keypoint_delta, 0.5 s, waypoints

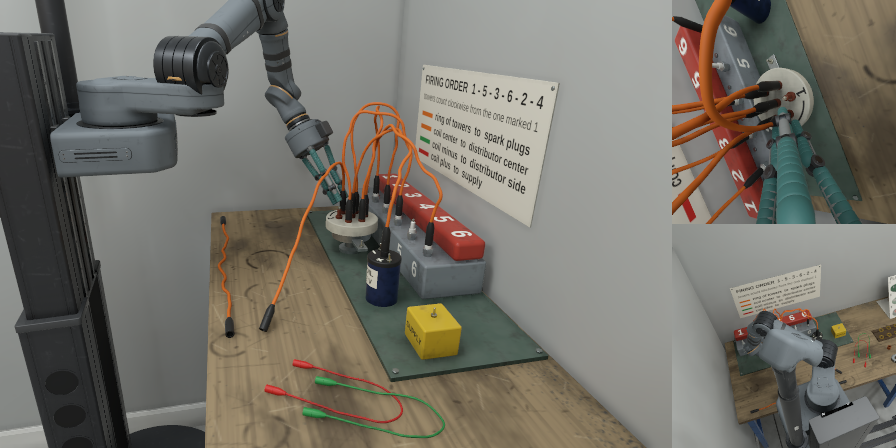R 17 372 1127, 50 81 -31, -80 30 -52, 20. Base. Camera 515, 1 37 93, 100 -3 0

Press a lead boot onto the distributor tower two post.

R503517497491503496507497506 B500500500
